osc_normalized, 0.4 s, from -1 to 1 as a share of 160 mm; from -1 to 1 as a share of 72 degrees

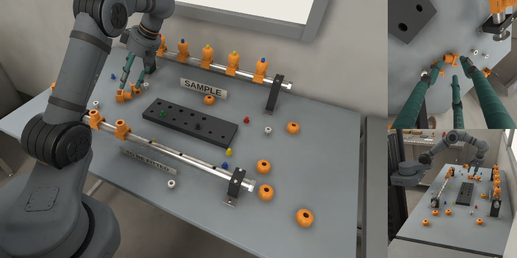R 576 199 80, -22 40 -89, -97 -5 22, 55. Base. Camera -3 -333 600, 64 30 -71, 43 -90 1

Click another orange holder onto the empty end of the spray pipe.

[-0.019, 0.024, -0.175, 0.000, 0.000, 0.000, 0.15, 0.000, 0.000, 0.000]
